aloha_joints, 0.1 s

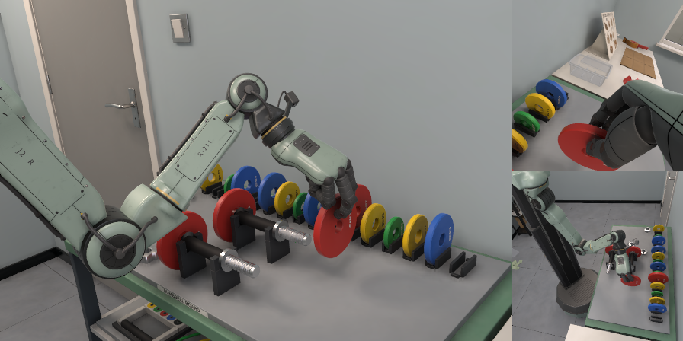R joints -24 20 109 -34 -102 68, 650 137 171, 25 17 -95, 59 -81 1, 8, tips 18 42 148, 30 70 150, 5 70 149, -13 51 67. Torso joints 668. Base. Camera 387 -696 554, 13 93 -33, 98 -17 -8
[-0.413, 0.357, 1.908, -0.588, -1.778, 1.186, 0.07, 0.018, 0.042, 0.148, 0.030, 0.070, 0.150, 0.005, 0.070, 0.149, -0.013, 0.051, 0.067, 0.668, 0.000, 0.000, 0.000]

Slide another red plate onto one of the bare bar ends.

[-0.478, 0.313, 1.958, -0.617, -1.817, 1.224, 0.00, 0.026, 0.082, 0.130, 0.027, 0.049, 0.141, 0.007, 0.052, 0.140, -0.013, 0.051, 0.067, 0.668, 0.000, 0.000, 0.000]
